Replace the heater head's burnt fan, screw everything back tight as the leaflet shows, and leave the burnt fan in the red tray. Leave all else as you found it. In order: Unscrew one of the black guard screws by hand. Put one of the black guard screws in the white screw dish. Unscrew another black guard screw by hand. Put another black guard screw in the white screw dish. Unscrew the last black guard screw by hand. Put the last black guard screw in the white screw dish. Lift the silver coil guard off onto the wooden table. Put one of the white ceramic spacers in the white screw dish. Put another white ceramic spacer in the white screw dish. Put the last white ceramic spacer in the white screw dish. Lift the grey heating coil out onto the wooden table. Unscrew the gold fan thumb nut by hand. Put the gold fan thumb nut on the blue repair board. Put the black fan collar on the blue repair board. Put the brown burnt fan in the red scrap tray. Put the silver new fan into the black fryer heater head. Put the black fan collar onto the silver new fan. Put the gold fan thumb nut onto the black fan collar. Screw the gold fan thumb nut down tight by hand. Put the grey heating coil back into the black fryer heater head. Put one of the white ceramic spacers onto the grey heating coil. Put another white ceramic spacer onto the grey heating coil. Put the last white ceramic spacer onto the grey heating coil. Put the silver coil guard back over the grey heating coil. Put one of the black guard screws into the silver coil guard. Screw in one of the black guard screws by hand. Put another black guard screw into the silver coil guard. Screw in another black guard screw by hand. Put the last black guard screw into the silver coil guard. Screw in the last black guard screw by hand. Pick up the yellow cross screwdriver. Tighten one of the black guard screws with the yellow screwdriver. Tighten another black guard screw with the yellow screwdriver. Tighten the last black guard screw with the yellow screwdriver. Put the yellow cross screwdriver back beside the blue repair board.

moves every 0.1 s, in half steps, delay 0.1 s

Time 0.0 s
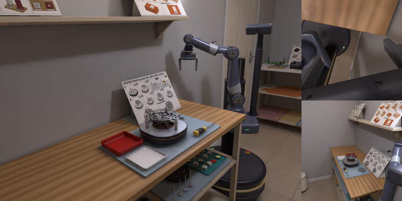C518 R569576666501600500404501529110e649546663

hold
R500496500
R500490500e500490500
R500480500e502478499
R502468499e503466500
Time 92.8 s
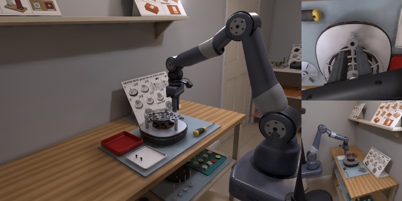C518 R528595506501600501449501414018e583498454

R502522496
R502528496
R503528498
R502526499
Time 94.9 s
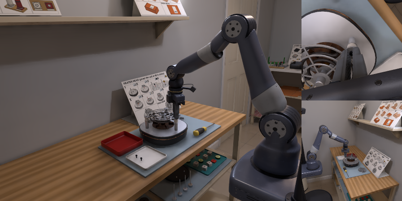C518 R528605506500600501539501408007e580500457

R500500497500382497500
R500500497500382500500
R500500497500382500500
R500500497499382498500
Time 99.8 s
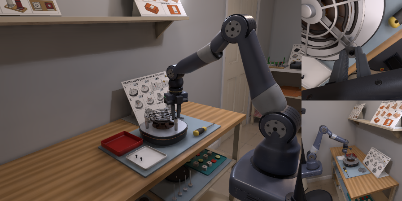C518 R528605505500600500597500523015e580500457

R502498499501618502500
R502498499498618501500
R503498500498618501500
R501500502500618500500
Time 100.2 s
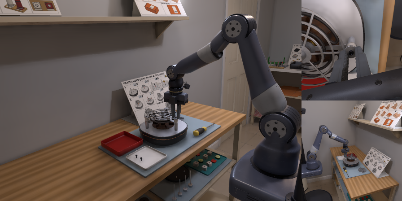C518 R528605505500600500579500438015e580500457

R502500499501616502500
R502500499500618503500
R502498499498620501500
R503498500500610500485
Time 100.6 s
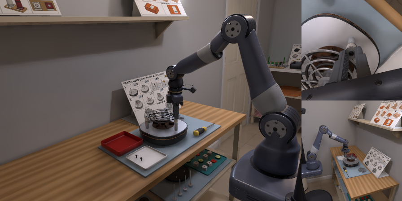C518 R528605505500600500501500400015e580500457

R503498500500566500500
R502498499500522500500
R502498499500504500500
R502498499500492500500
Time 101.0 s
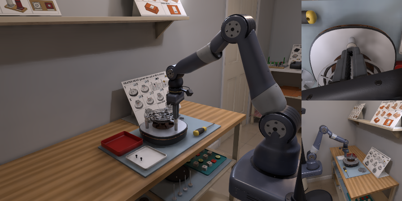C518 R528605505501600500450501413007e580500457

R502498499500450500500
R502498499500406500500
R502498499500386500500
R502500499500382500500
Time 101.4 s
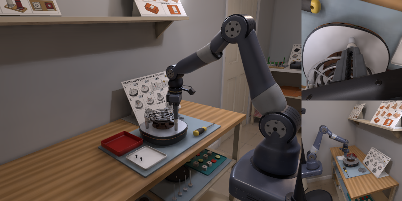C518 R528605505500600500484500401007e580500457

R502500499500384500500
R502500499502382499500
R500500497502382499500
R500500497500384500500
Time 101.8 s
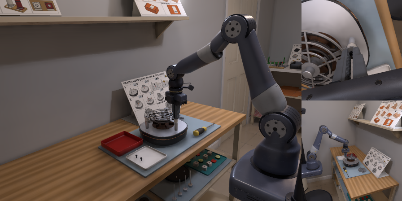C518 R528605506500600501568500427007e580500457

R500500497500382500500
R500500497500382500500
R502500496499382498500
R502500496500382497500
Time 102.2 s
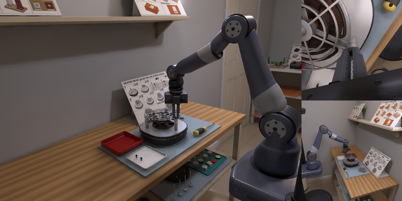C518 R528605506499600500600501507007e580500457

R503500498500384497500
R503500498499384498500
R503500498499384498500
R503500498500382500500
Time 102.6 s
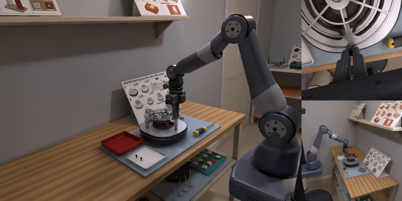C518 R528605506500600500557500582007e580500457

R503500498502382499500
R503500498502382499500
R503500498500382497500
R503500498500382497500
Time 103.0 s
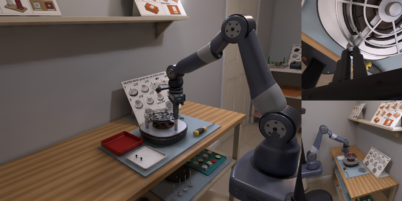C518 R528605505500600500472500596007e580500457

R503500498502382499500
R503500498500382500500
R502500499499380498500
R502500499500382497500
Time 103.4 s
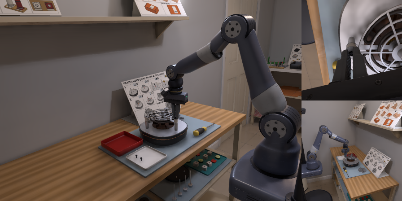C518 R528605505500600500407500538007e580500457

R502500499502382499500
R502500499500390500500
R502500499500434500500
R502500499500478500500
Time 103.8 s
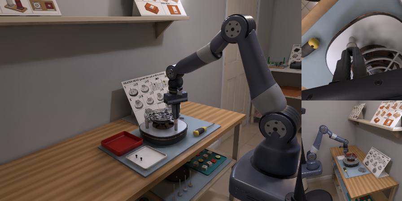C518 R528605505501600500412501453007e580500457

hold
hold
R502500499500500500510
R502500499500500500508
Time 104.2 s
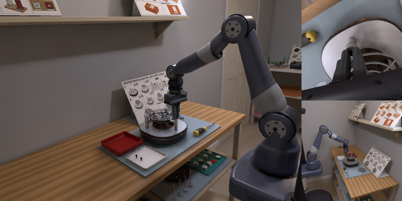C518 R528605505501600500417501444007e580500457

hold
hold
R503500500500508500500
R503500500498550501500
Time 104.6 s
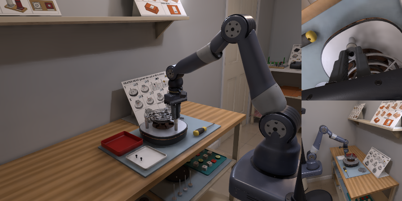C518 R528605505501600500417501444015e580500457

R502498499498594501500
R500498500500612500500
R500498500500618500500
R502500499501618502500
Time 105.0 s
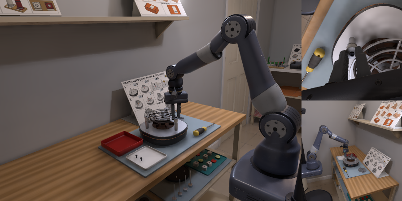C518 R528605505501600500400501499015e579500457

R503500500500618503500
R502498499498618501500
R502498499498618501500
R502500499500616500500
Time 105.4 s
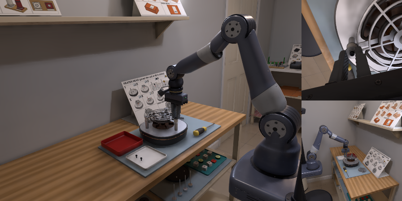C518 R528605505500600499438500578015e580500457

R503498500500616500500
R501498502498618501500
R500498500498618501500
R502500499498616501500
